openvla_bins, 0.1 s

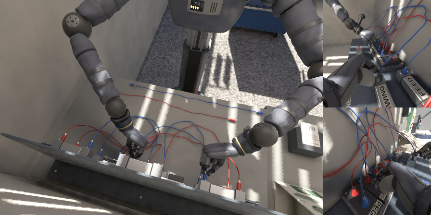R -114 198 735, -25 93 26, 96 20 21, 0, tips 22 43 123, 17 62 127, 7 45 62, -10 43 56, -22 42 51. L 152 219 622, -31 92 25, 91 36 -21, 0, tips 20 -37 124, 16 -54 126, 7 -45 63, -10 -43 56, -22 -42 51. Base. Camera 848, -1 -48 -88

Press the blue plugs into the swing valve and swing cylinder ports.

125 140 127 129 129 128 1 128 128 128 128 128 128 128 128 128 128 128 128 128 128 128 128 128 128 128 128 128 0 128 128 128 128 128 128 128 128 128 128 128 128 128 128 128 128 128 128
